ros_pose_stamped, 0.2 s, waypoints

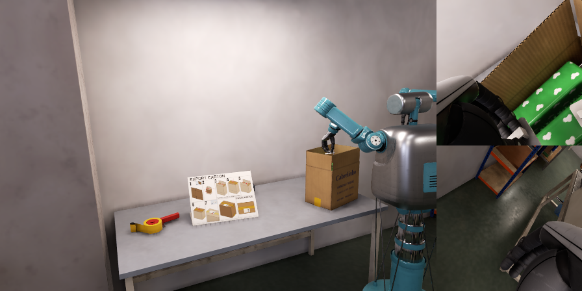R 466 -283 1262, -6 22 -97, 24 -94 -23, 36, tips 15 21 124, 21 72 126, 4 72 125. L 419 282 1128, -20 -11 -97, -85 -47 22, 7, tips 15 -35 124, 21 -58 125, 4 -57 125. Base. Camera -1415 1201 1607, 97 -9 -21, -10 -99 -5
right_pose: {position: {x: 0.4661, y: -0.2835, z: 1.2622}, orientation: {x: -0.986, y: -0.125, z: 0.014, w: 0.113}}
right_gripper: {position: 0.0355}
right_thumb: {thumb_x: 0.0148, thumb_y: 0.0213, thumb_z: 0.1244}
right_index: {index_x: 0.0208, index_y: 0.0718, index_z: 0.1257}
right_middle: {middle_x: 0.0045, middle_y: 0.0719, middle_z: 0.1253}
left_pose: {position: {x: 0.4186, y: 0.2824, z: 1.1279}, orientation: {x: 0.857, y: -0.503, z: -0.058, w: 0.097}}
left_gripper: {position: 0.0072}
left_thumb: {thumb_x: 0.0149, thumb_y: -0.0352, thumb_z: 0.1242}
left_index: {index_x: 0.0210, index_y: -0.0576, index_z: 0.1247}
left_middle: {middle_x: 0.0045, middle_y: -0.0572, middle_z: 0.1252}
base: {forward: 0.0000, left: 0.0000, turn_left: 0.000}

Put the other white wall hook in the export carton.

right_pose: {position: {x: 0.4661, y: -0.2834, z: 1.2621}, orientation: {x: -0.986, y: -0.125, z: 0.014, w: 0.113}}
right_gripper: {position: 0.0358}
right_thumb: {thumb_x: 0.0151, thumb_y: 0.0220, thumb_z: 0.1244}
right_index: {index_x: 0.0216, index_y: 0.0714, index_z: 0.1257}
right_middle: {middle_x: 0.0045, middle_y: 0.0719, middle_z: 0.1254}
left_pose: {position: {x: 0.4187, y: 0.2827, z: 1.0870}, orientation: {x: 0.857, y: -0.503, z: -0.056, w: 0.097}}
left_gripper: {position: 0.0000}
left_thumb: {thumb_x: 0.0148, thumb_y: -0.0443, thumb_z: 0.1213}
left_index: {index_x: 0.0203, index_y: -0.0522, index_z: 0.1231}
left_middle: {middle_x: 0.0039, middle_y: -0.0534, middle_z: 0.1237}
